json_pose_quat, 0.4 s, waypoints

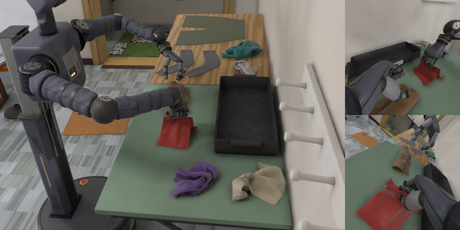R 551 -9 88, 0 1 -100, 0 100 1, 0, tips 18 49 120, 27 60 126, 4 57 124, -12 53 122, -28 55 109. L 507 223 182, -8 -57 -82, -96 26 -9, 42, tips 15 -18 125, 21 -76 126, 4 -76 126, -13 -76 122, -27 -78 109. Base. Camera 801 -1345 1019, -16 82 -55, 99 15 -6
{"right": {"position": [0.551, -0.009, 0.088], "rotation": [0.002, -0.002, -1.000, -0.006], "gripper": 0.000, "thumb": [0.018, 0.049, 0.120], "index": [0.027, 0.060, 0.126], "middle": [0.004, 0.057, 0.124], "ring": [-0.012, 0.053, 0.122], "little": [-0.028, 0.055, 0.109]}, "left": {"position": [0.507, 0.223, 0.182], "rotation": [0.212, 0.569, -0.765, 0.214], "gripper": 0.042, "thumb": [0.015, -0.018, 0.125], "index": [0.021, -0.076, 0.126], "middle": [0.004, -0.076, 0.126], "ring": [-0.013, -0.076, 0.122], "little": [-0.027, -0.078, 0.109]}, "base": [0.000, 0.000, 0.000]}

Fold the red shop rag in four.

{"right": {"position": [0.541, -0.027, 0.133], "rotation": [0.005, -0.010, -1.000, -0.017], "thumb": [0.020, 0.072, 0.106], "index": [0.020, 0.038, 0.116], "middle": [0.005, 0.049, 0.120]}, "left": {"position": [0.507, 0.222, 0.182], "thumb": [0.015, -0.019, 0.125], "little": [-0.027, -0.077, 0.109]}}
